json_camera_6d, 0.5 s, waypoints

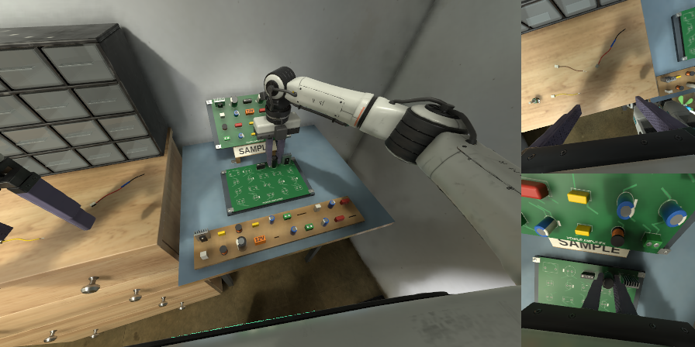R 47 -47 612, 0 66 75, 96 -20 18, 23. L -383 93 305, 0 66 75, 99 -10 9, 128. Base. Head -8 49. Camera 1328, 0 -66 -75
{"right": {"position": [0.047, -0.047, 0.612], "rotation": [-0.266, -0.726, 0.634, 0.964, -0.200, 0.175], "gripper": 0.023}, "left": {"position": [-0.383, 0.093, 0.305], "rotation": [-0.137, -0.748, 0.650, 0.991, -0.102, 0.091], "gripper": 0.128}, "base": [0.000, 0.000, 0.000], "head": [-0.140, 0.854]}

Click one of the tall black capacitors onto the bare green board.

{"right": {"position": [0.046, -0.049, 0.610], "rotation": [-0.267, -0.727, 0.633, 0.964, -0.201, 0.176], "gripper": 0.038}, "left": {"position": [-0.383, 0.093, 0.305], "rotation": [-0.137, -0.748, 0.650, 0.991, -0.102, 0.091], "gripper": 0.128}, "base": [0.000, 0.000, 0.000], "head": [-0.140, 0.854]}
